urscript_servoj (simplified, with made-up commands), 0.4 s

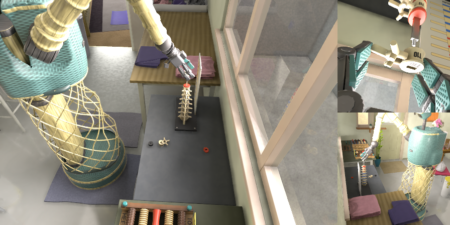R joints 139 19 14 120 52 34 -53, 772 -247 440, 62 -16 -77, 24 97 -1, 76. Torso joints 814. Base. Camera 462 -1223 1171, 13 68 -72, 98 -19 0
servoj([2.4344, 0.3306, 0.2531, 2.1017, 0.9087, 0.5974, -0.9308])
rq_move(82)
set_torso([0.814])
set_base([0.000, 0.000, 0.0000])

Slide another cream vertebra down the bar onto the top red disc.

servoj([2.3755, 0.3404, 0.2668, 2.0935, 0.8467, 0.6351, -0.8864])
rq_move(92)
set_base([0.000, 0.000, 0.0006])
